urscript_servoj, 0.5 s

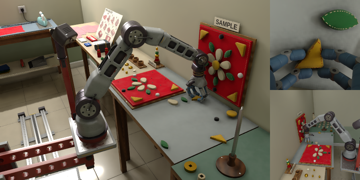R joints 8 32 89 0 55 -116, 927 -89 1, 5 0 -100, -29 96 -2, 26, tips 19 -23 130, 18 18 131, -18 12 128, -18 -13 128. Torso joints 199. Base. Camera 206 -1093 756, 28 82 -50, 93 -35 -5
servoj([0.1470, 0.5658, 1.5607, 0.0054, 0.9654, -2.0206])
rq_move(203)
set_thumb([0.019, -0.023, 0.130])
set_index([0.018, 0.018, 0.131])
set_middle([-0.018, 0.012, 0.128])
set_ring([-0.018, -0.013, 0.128])
set_torso([0.199])
set_base([0.000, 0.000, 0.0000])

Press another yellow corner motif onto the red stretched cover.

servoj([0.1821, 0.5417, 1.6046, 0.0086, 0.9469, -2.0576])
rq_move(235)
set_thumb([0.019, -0.016, 0.128])
set_index([0.018, 0.007, 0.126])
set_middle([-0.018, 0.007, 0.127])
set_ring([-0.018, -0.011, 0.129])
